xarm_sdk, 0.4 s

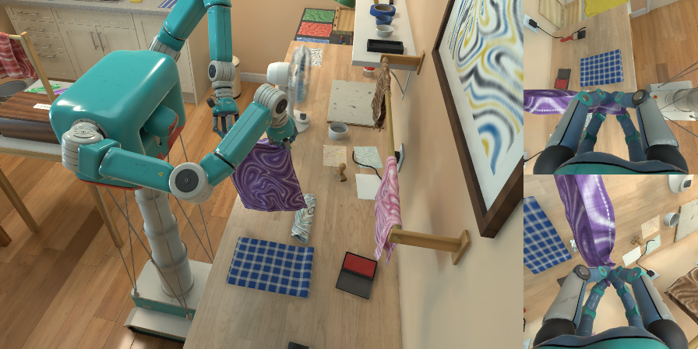R 539 -24 1301, 15 38 -91, 85 43 31, 3, tips 0 -8 121, 1 0 117, 0 9 121, -10 0 122. L 350 -8 1272, 24 -62 -75, -84 -52 17, 1, tips 0 8 121, 7 0 120, 0 -7 120, -8 0 121. Base. Camera 669 -909 2011, -16 71 -69, 97 22 -1
right.set_servo_cartesian([539.0, -24.4, 1300.9, 161.0, -15.2, 121.8])
right.set_gripper_position(22)
right.move_thumb(0.0, -8.0, 121.4)
right.move_index(1.4, 0.0, 117.4)
right.move_middle(0.0, 8.7, 121.2)
right.move_ring(-10.1, 0.0, 122.1)
left.set_servo_cartesian([350.0, -7.7, 1272.3, 166.9, -40.1, -49.5])
left.set_gripper_position(10)
left.move_thumb(0.0, 8.3, 120.9)
left.move_index(6.5, 0.0, 120.5)
left.move_middle(0.0, -6.5, 120.4)
left.move_ring(-7.9, 0.0, 120.9)
base.move(0.0, 0.0, 0.0)

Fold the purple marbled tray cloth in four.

right.set_servo_cartesian([544.8, -39.6, 1294.6, 161.5, -15.0, 124.3])
right.set_gripper_position(0)
right.move_thumb(0.0, 1.4, 115.6)
right.move_index(-6.7, 0.0, 112.2)
right.move_middle(0.0, -6.8, 112.0)
right.move_ring(7.4, 0.0, 111.5)
left.set_servo_cartesian([338.9, -36.0, 1298.3, 162.8, -31.0, -42.8])
left.set_gripper_position(0)
left.move_thumb(0.0, -0.3, 116.0)
left.move_index(-7.0, 0.0, 112.0)
left.move_middle(0.0, 6.8, 111.9)
left.move_ring(7.0, 0.0, 111.8)
